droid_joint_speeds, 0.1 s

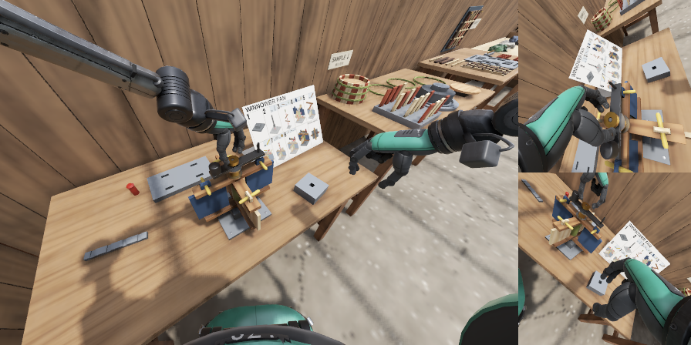R joints -1 62 23 132 84 -83 -8, 381 -282 291, 0 1 -100, 76 64 0, 50, tips 15 14 124, 24 79 125, 6 79 125, -10 40 66, -22 39 59. L joints 149 21 -146 115 92 -22 58, 486 46 282, 0 0 -100, -87 49 0, 40, tips 15 -19 124, 24 -74 125, 7 -74 126, -10 -40 66, -22 -40 60. Torso joints 277. Base. Head -3 41. Camera 122 -6 591, 69 -4 -73, -6 -100 0

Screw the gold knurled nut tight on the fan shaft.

[-0.01, -0.01, 0.03, 0.00, 0.01, -0.02, -0.02, 0.48, 0.000, 0.000, 0.000, 0.000, 0.000, 0.000, 0.000, 0.000, 0.000, 0.000, 0.000, 0.000, 0.000, 0.000, 0.000, -0.32, -0.08, 0.66, -0.02, -0.42, -1.68, 2.03, 0.58, 0.000, 0.000, 0.000, 0.000, 0.000, 0.000, 0.000, 0.000, 0.000, 0.000, 0.000, 0.000, 0.000, 0.000, 0.000, -0.004, 0.000, 0.000, 0.00, 0.00, 0.00]
